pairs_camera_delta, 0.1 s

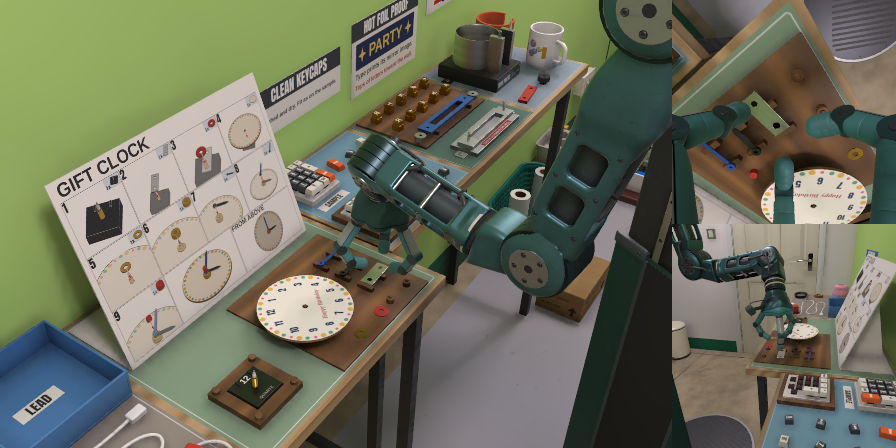R 71 64 1277, 0 81 59, -21 57 -79, 50, tips 0 -42 149, 25 15 137, -25 15 137. Base. Camera 852, 0 -81 -59

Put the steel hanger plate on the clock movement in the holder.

position x=+0 y=-5 z=+11 rotation rx=+0.3 ry=+4.0 rz=+2.5 grip=-11 thumb thumb_x=+0 thumb_y=+11 thumb_z=-12 index index_x=-4 index_y=-2 index_z=-1 middle middle_x=+4 middle_y=-2 middle_z=-1 | base forward=+0 left=+0 turn_left=+0.0
